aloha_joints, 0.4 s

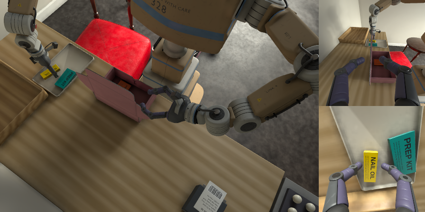R joints 93 46 -122 73 -62 10 47, 425 -440 21, -1 0 -100, 31 95 0, 46, tips 0 -32 146, 0 31 146. L joints 119 36 -147 99 25 35 -172, 433 78 288, 1 -92 -39, -100 -3 5, 35, tips 0 26 146, 0 -25 146. Torso joints 510. Base. Camera 698 216 945, -37 -13 -92, -48 88 6
[2.082, 0.632, -2.559, 1.728, 0.432, 0.614, -3.008, 0.28, 0.000, 0.026, 0.146, 0.000, -0.025, 0.146, 1.629, 0.805, -2.128, 1.273, -1.074, 0.177, 0.824, 0.37, 0.000, -0.032, 0.146, 0.000, 0.031, 0.146, 0.510, 0.000, 0.000, 0.000]

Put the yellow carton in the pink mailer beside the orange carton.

[2.081, 0.631, -2.559, 1.727, 0.432, 0.614, -3.009, 0.28, 0.000, 0.026, 0.146, 0.000, -0.026, 0.146, 1.632, 0.811, -2.129, 1.279, -1.074, 0.175, 0.825, 0.32, 0.000, -0.029, 0.146, 0.000, 0.029, 0.147, 0.511, 0.000, 0.000, 0.000]
